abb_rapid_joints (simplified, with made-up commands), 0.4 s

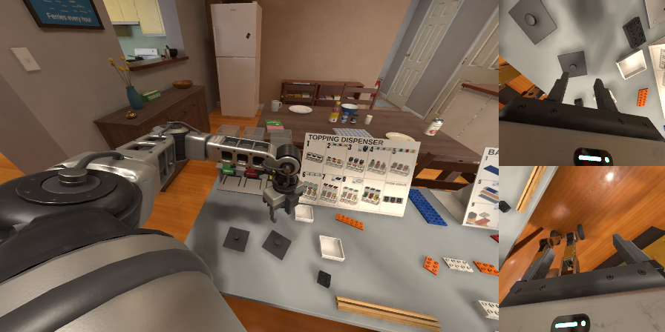R joints 102 78 -97 143 -84 91 -116, 272 -260 260, 0 0 -100, 0 -100 0, 110. L joints 64 55 -79 112 -106 84 133, 398 218 136, 1 -4 -100, 97 -23 2, 48. Torso joints 473. Base. Head 45 38. Camera 101 61 579, 56 56 -61, 71 -71 0
T_ROB_R: MoveAbsJ [102.0,78.5,-96.5,142.6,-84.4,91.3,-116.0], v10, fine, tool0;
T_ROB_R: g_MoveTo 110.0;
T_ROB_L: MoveAbsJ [64.2,54.9,-78.5,112.0,-106.4,84.0,133.0], v10, fine, tool0;
T_ROB_L: g_MoveTo 47.7;
Set_torso [472.9];
Set_base [0.0,0.0,0.0];
Set_head [45.0,37.9];

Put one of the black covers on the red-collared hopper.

T_ROB_R: MoveAbsJ [101.9,78.5,-96.6,142.6,-84.6,91.2,-116.0], v10, fine, tool0;
T_ROB_L: MoveAbsJ [58.6,50.3,-84.3,111.4,-115.7,80.1,132.6], v200, fine, tool0;
